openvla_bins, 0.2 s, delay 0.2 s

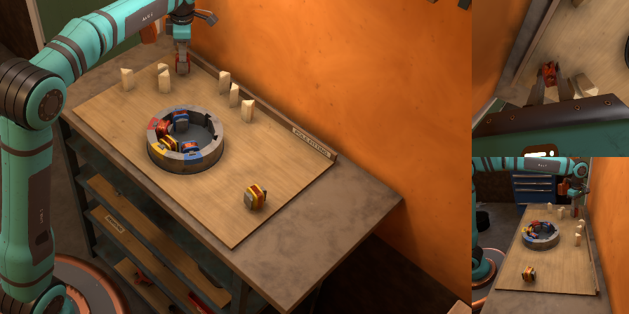R -151 -295 1715, -5 66 75, 4 76 -65, 24. Camera 1197, 5 -65 -76

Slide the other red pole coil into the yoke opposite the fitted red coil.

137 142 94 126 163 166 1
